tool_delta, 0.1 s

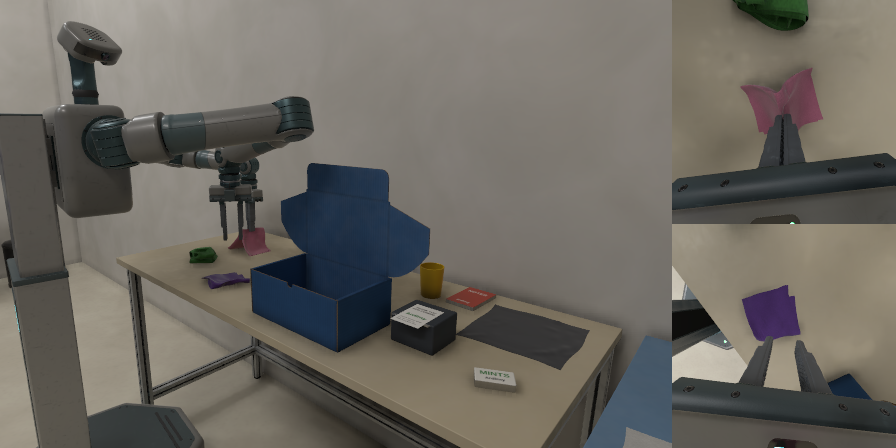R -335 366 1403, 0 100 0, 99 0 15, 37. L -351 434 1790, 0 100 0, -67 0 75, 2. Base. Camera 528, 0 23 97, 100 0 0

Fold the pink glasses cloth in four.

R500500500 L500502471498500501499
